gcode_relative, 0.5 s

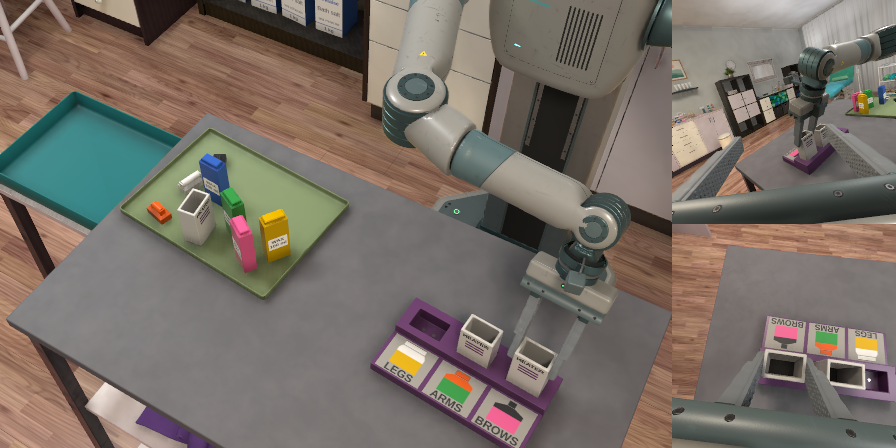R 655 221 112, 44 -3 -90, -5 -100 0, 58. L 488 422 248, 75 -65 -7, -66 -74 -12, 128. Base. Camera 1344 289 1243, -53 -33 -78, -53 85 -1

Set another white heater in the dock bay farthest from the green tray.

T1 G91 G1 X0.3 Y0.8 Z-8.2 A0.0 B0.0 C0.0 S52.3
